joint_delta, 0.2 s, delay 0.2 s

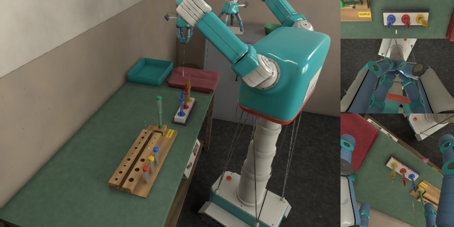R joints 113 51 -67 103 121 -101 -19, 359 -110 477, 0 0 -100, -19 98 0, 126, tips 0 -73 123, 72 0 123, 0 72 123, -72 0 123. L joints 129 50 -105 87 -48 86 27, 452 150 457, -1 0 -100, 91 -42 -1, 0, tips 0 5 124, 5 0 123, 0 -7 124, -7 0 124. Torso joints 506. Base. Camera -255 1131 903, 51 -63 -59, -78 -63 -1

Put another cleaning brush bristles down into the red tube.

R500500500500500500501500 L458433500492475435536501t500499499i498500500m500502499r502500499 B500500500
